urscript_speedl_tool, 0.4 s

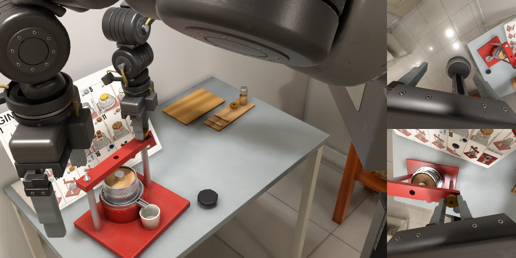R -149 688 892, 0 100 0, 26 0 97, 28. L -167 391 390, 0 100 0, 1 0 100, 110. Base. Camera 909, -2 61 79, 100 2 0

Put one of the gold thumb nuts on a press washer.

speedl(in_tool([0.001, 0.001, 0.000, 0.01, 0.01, 2.08]), a=5) # right
rq_move(213) # right
speedl(in_tool([0.000, 0.000, 0.000, 0.00, 0.00, 0.00]), a=5) # left
rq_move(0) # left
set_base([0.000, 0.000, 0.000])
